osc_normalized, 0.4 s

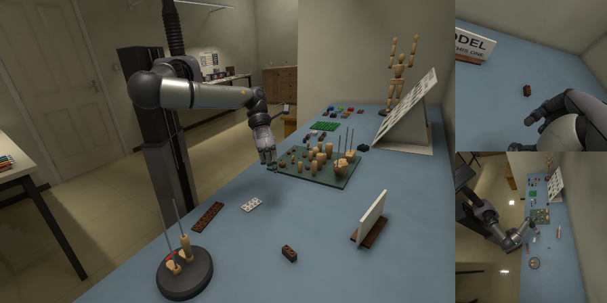R 427 -380 849, 16 3 -99, 8 -100 -1, 15, tips 13 20 104, 13 59 106, 6 36 62, -8 34 55. Base. Camera 432 -922 1143, -22 89 -40, 98 19 -12

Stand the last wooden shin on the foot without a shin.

[0.423, 0.413, -0.094, -0.033, 0.047, 0.482, 0.62, 0.000, 0.000, 0.000, 0.000, 0.000, 0.000, 0.000, 0.000, 0.000, 0.000, 0.000, 0.000, 0.000, 0.000, 0.000]
